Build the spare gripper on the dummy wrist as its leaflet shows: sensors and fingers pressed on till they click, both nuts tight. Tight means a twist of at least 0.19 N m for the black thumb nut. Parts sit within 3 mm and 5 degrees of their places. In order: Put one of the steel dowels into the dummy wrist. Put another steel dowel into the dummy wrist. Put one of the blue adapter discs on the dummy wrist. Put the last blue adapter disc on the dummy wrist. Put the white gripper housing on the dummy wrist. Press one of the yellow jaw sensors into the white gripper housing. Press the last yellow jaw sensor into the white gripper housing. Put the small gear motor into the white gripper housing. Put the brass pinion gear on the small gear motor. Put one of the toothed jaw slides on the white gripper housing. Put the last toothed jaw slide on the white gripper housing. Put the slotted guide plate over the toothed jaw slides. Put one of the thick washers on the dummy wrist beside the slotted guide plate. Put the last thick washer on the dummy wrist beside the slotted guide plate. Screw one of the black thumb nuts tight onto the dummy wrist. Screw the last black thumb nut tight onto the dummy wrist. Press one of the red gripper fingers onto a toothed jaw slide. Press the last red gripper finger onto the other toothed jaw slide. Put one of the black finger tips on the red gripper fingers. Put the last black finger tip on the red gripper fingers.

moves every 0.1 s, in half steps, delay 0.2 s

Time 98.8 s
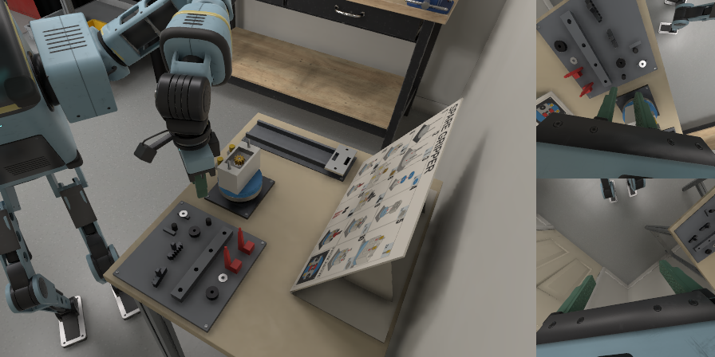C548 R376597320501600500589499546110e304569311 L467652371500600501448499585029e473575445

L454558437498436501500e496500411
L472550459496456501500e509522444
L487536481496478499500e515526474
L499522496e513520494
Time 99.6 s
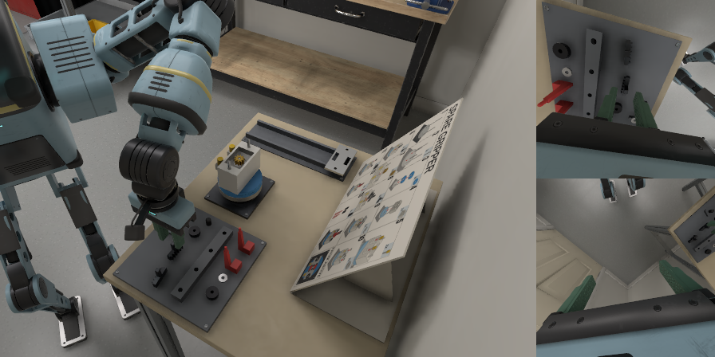C548 R376597320501600500589499546110e304569311 L457667358499600500413499550029e473575424

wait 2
L500508500500500500489
L500518500500498500500
L500524500
L500526500
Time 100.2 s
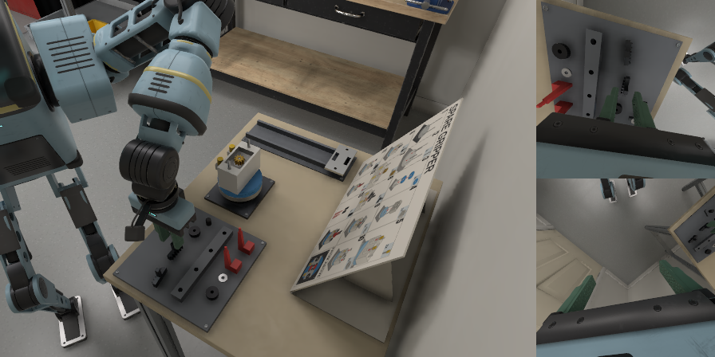C548 R376597320501600500589499546110e304570311 L457669358499600500413499549018e473576423

L498522501
L500514500
L500506500
L500502500
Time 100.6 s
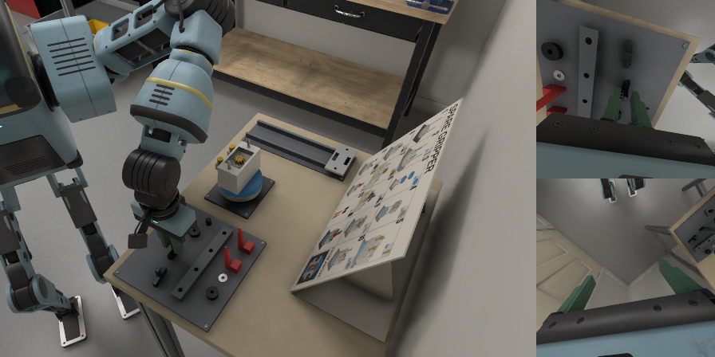C548 R376597320501600500589499546110e304570311 L456673358499600500413499549018e473577421

hold
hold
L500500500500500500482
hold
hold
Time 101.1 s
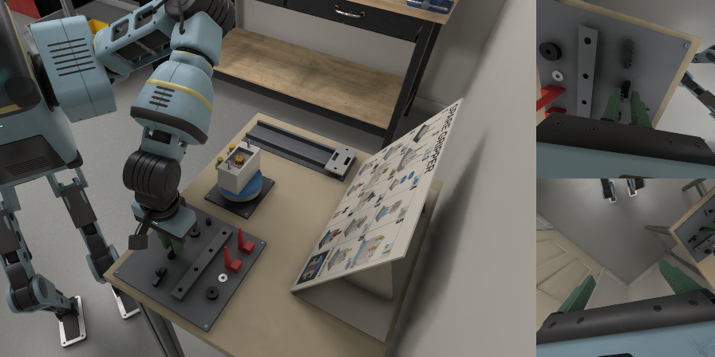C548 R376597320501600500589499546110e304570311 L456673358499600500413499549010e473577421

hold
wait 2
L500484500
L501464502
L508438512
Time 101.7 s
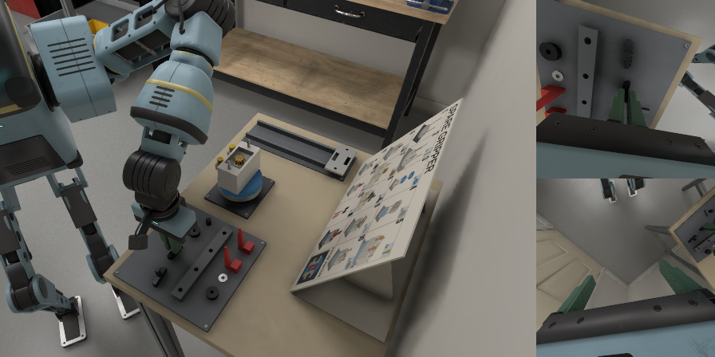C548 R376597320501600500589499546110e304570311 L456672358499600500413499549007e473577421

L517422526
L530416547
L541418567
L549428581
